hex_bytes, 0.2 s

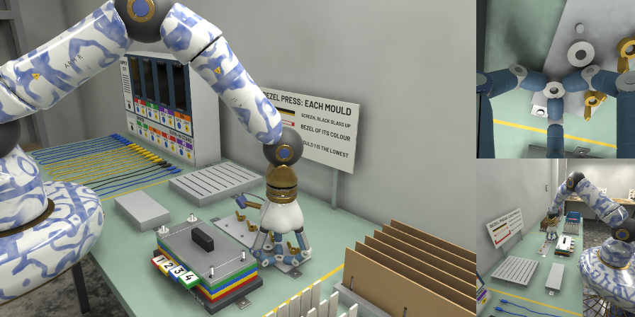R 75 468 630, -1 100 1, 88 0 48, 18, tips 0 -19 132, 14 8 132, -15 8 132. Base. Camera 473, -1 35 94, 100 2 0

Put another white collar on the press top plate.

80080379D800800800FB48008117F97EF7F57FA8117FB7FA800800800
